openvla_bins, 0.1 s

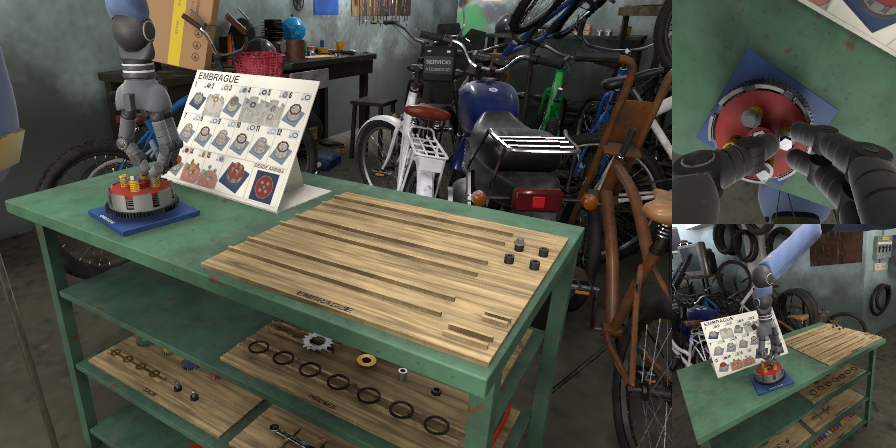R -380 -119 1087, 0 93 38, 96 10 -24, 9, tips 0 -16 176, 15 16 177, -15 14 177. Base. Camera 403, 0 -93 -37

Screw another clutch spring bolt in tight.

128 129 128 128 120 125 29 128 128 128 128 128 128 128 128 128 128 128 128
